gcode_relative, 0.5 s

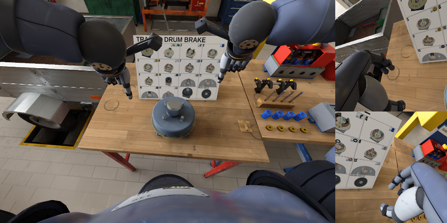R 451 -251 1092, 0 0 -100, 77 -64 0, 19, tips 15 24 124, 15 71 126, 6 44 74, -10 40 66, -21 39 60. L 438 94 1088, 0 0 -100, -93 -37 0, 64, tips 15 -7 124, 24 -86 125, 6 -86 125, -10 -40 66, -22 -39 59. Base. Head -7 56. Camera 120 -9 1392, 55 -7 -83, -13 -99 0

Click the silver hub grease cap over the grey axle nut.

T1 G91 G1 X0.1 Y0.3 Z0.4 A0.0 B0.0 C0.0 S17.9
T2 G91 G1 X9.5 Y49.8 Z4.8 A-0.4 B-0.1 C16.5 S63.8
